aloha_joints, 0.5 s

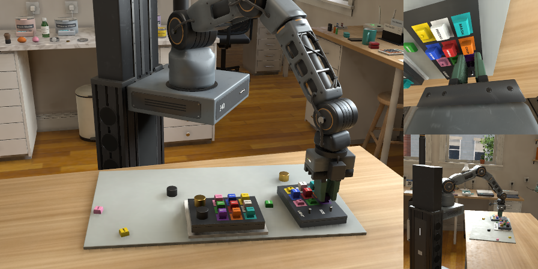R joints 30 61 77 0 43 -155, 531 -273 852, 0 0 -100, 82 57 0, 17. Torso joints 572. Base. Camera 664 -1268 1392, -38 84 -38, 91 41 1
[0.525, 1.058, 1.342, -0.001, 0.745, -2.706, 0.18, 0.572, 0.000, 0.000, 0.000]

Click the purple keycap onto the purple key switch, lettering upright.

[0.525, 1.057, 1.340, -0.001, 0.748, -2.706, 0.34, 0.572, 0.000, 0.000, 0.000]
